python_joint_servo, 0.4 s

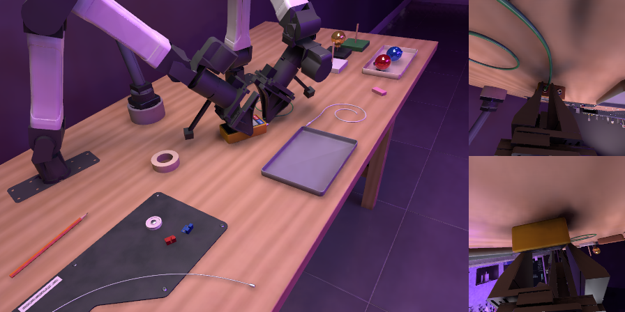R joints 60 19 117 -2 83 -6, 280 110 19, 25 68 -69, -94 35 1, 59. L joints 8 9 123 60 50 -107, 295 188 17, -25 -61 -75, 93 -36 -2, 14. Camera 837 -436 499, -60 54 -59, 71 70 -7
right.servo_j([1.043, 0.335, 2.043, -0.042, 1.446, -0.110])
right.gripper.move(0.059)
left.servo_j([0.143, 0.160, 2.144, 1.045, 0.875, -1.860])
left.gripper.move(0.014)

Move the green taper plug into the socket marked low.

right.gripper.move(0.049)
left.servo_j([0.142, 0.160, 2.144, 1.046, 0.878, -1.857])
left.gripper.move(0.000)
